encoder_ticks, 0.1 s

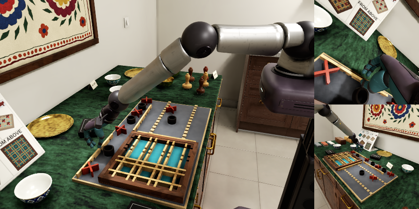R joints -33 87 -31 53 41 12 2, 737 205 67, 0 -1 -100, 100 0 0, 14, tips 15 33 124, 24 61 125, 7 61 125, -10 40 66, -22 39 59. Torso joints 885. Base. Camera 256 861 643, 28 -84 -46, -95 -32 -1
1676,3032,1696,2651,2511,2190,2066,14,15,33,124,24,61,125,7,61,125,-10,40,66,-22,39,59,885,0,0,2048

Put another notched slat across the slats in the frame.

1685,3037,1707,2643,2510,2188,2058,14,15,34,124,24,62,125,7,62,125,-10,40,66,-21,39,59,885,0,0,2048
